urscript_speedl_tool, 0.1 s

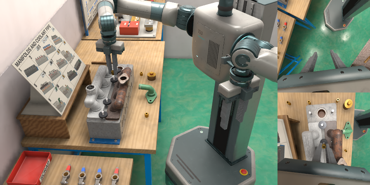R -165 785 1229, 0 100 1, 94 0 -33, 16. L 285 681 726, 0 100 0, 88 0 47, 58. Base. Camera 970, -3 60 80, 100 4 0

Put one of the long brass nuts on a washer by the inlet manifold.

speedl(in_tool([0.000, 0.000, 0.000, 0.00, 0.00, 0.00]), a=5) # right
rq_move(255) # right
speedl(in_tool([0.000, 0.000, 0.000, 0.00, 0.00, 0.00]), a=5) # left
rq_move(140) # left
set_base([0.000, 0.000, 0.00])
